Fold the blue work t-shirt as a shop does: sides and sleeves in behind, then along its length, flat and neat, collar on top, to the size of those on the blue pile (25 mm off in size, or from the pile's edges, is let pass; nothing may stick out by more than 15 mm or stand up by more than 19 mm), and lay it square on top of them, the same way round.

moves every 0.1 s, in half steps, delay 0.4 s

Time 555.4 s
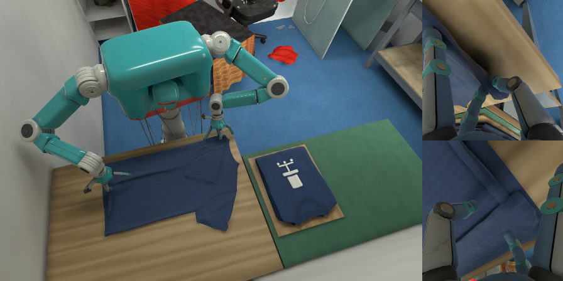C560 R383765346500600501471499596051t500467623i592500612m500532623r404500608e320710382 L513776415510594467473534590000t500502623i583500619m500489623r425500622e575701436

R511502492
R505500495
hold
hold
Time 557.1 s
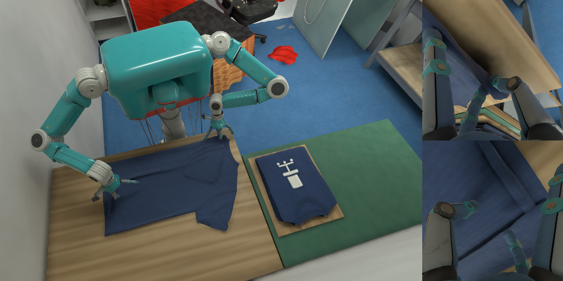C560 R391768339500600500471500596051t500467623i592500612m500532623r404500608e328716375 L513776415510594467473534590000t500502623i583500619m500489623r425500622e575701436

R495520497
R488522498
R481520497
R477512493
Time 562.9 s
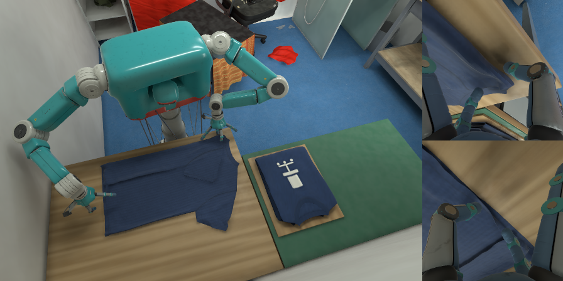C560 R370762323500600500472500596043t500471623i593500612m500528623r405500610e320702375 L513776415510594467473534590044t500529623i596500608m500471623r404500609e575701436

R511496490 L500490502506500501500
R511496490 L500488502509500503500
R509496491 L500486500510500502500
R509494491 L502482500513500504500
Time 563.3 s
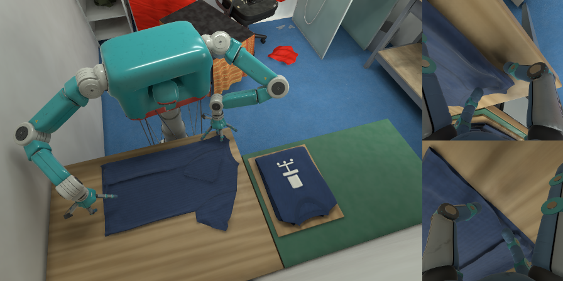C560 R372761320500600500472500596043t500471623i593500612m500528623r405500610e322703373 L513776415510594469473533591044t500529623i596500608m500471623r404500609e575700436

R509496491 L500480500515500504500
R511496490 L500478500517500506500
R511496490 L502476498517500506500
R509496491 L503476493519500505500
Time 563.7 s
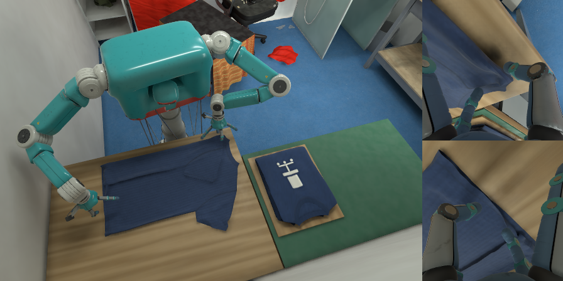C560 R375761318500600500472500596043t500471623i593500612m500528623r405500610e324704371 L513774415508597476473526593044t500529623i596500608m500471623r404500609e576697434

R509496491 L502474488517500506500
R508498489 L505474467515500504500
R508498489 L508474446512500502500
R508496489 L508476434512500502500
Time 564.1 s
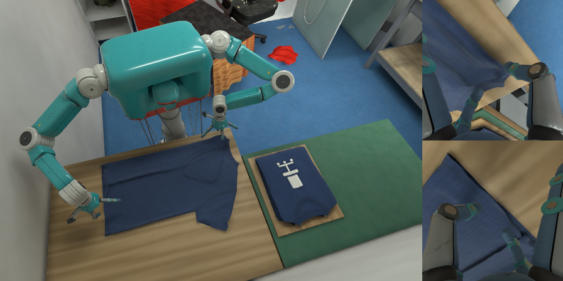C560 R377761316500600500472500596043t500471623i593500612m500528623r405500610e326705369 L513769415504599488472512595044t500529623i596500608m500471623r404500609e577689432

R509496491 L508478430511500504500
R509498491500500502500 L502480435507500503500
R508498489 L499482441
R506498489 L495484442498500498500
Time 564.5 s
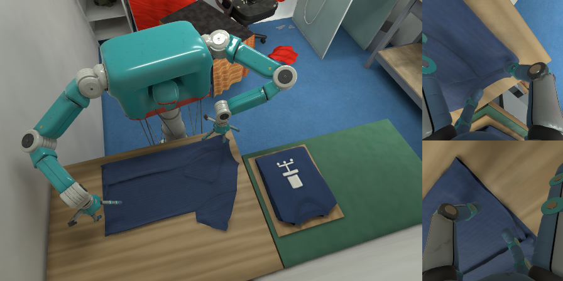C560 R379760313501600500472500596043t500471623i593500612m500528623r405500610e329706367 L514764406500600499472501596044t500529623i596500608m500471623r404500609e577681429

R506496489 L491484441
R509496491 L489486441498500498500
R509498491 L489486439e473490468
R506500489 L487486439498500498500
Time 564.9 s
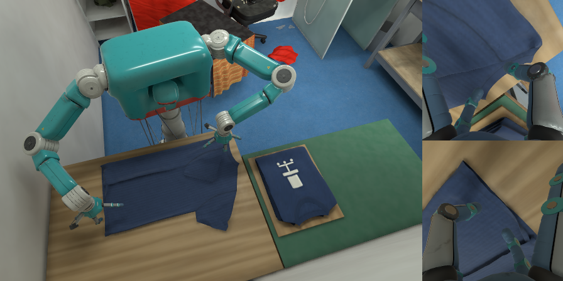C560 R381761311500600500472500596043t500471623i593500612m500528623r405500610e332706364 L515760392498600503472496596044t500529623i596500608m500471623r404500609e573676423

R506500489 L487488441
R506500489 L489492441496500501500
R508500489 L491494439
R506500489 L491494439498500498500
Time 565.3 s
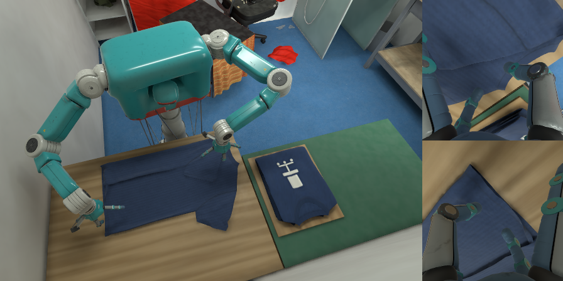C560 R383761308500600500472500596043t500471623i593500612m500528623r405500610e334707362 L512757379499600502472498596044t500529623i596500608m500471623r404500609e568675416

R506500489 L491496441
R507500491 L493496440
R507500491 L495498440
R505500491 L497498440
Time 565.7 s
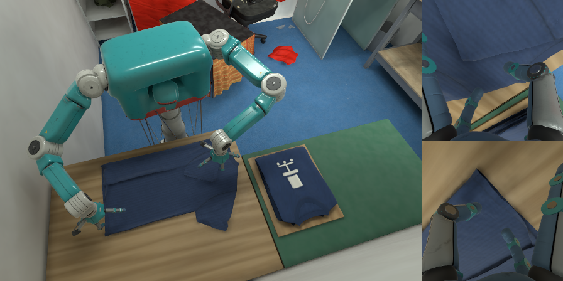C560 R384761305500600500472500596043t500471623i593500612m500528623r405500610e337707360 L510756365499600501471499596044t500529623i596500608m500471623r404500609e562675410

R503500491 L496498444
R503500493 L497496450
R503500495 L497496456
R503500495 L498498462
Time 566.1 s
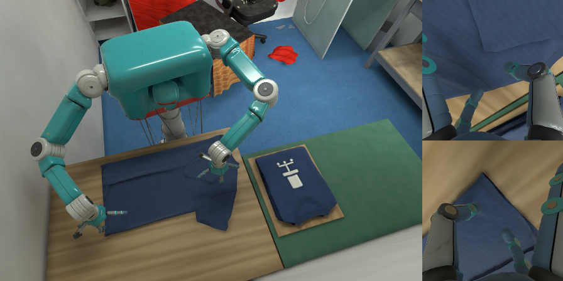C560 R386762303500600500472500596043t500471623i593500612m500528623r405500610e340708358 L509756350500600501471499596044t500529623i596500608m500471623r404500609e551678403

R503500495 L498498470
L498496476
R500498500 L499496482
R500498500 L498496488
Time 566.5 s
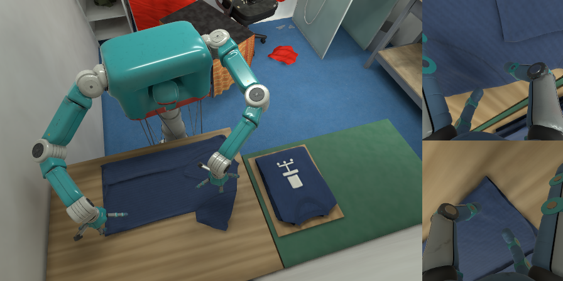C560 R387763301500600500472500596043t500471623i593500612m500528623r405500610e341708358 L508756341499600501471499596044t500529623i596500608m500471623r404500609e545679400

L499498492498500500500
hold
hold
hold
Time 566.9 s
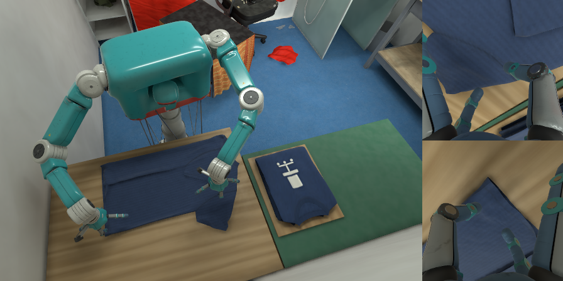C560 R387763300500600500472500596043t500471623i593500612m500528623r405500610e342708357 L508756336499600501471499596044t500529623i596500608m500471623r404500609e540681397

R502496500 L500496502
L503496504 B500500498
R504498501500498500500 L505496505 B500500495
R504498501 L505498505 B501500492
R506496501 L503498508500498498500 B501500489
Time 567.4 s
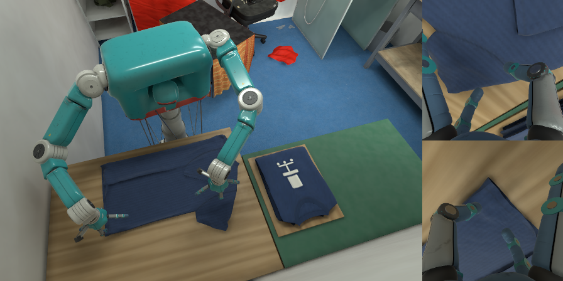C560 R387763300500600500472500596043t500471623i593500612m500528623r405500610e342708357 L508756335499600500471499596044t500529623i596500608m500471623r404500609e539681397

R508496499500498500500 L505496507 B501499486
R512496498 L510496511500496500500 B501499485
R519498495500496500500 L514498512 B501498484
R525498492500494500500 L518498515500494500500 B501498482
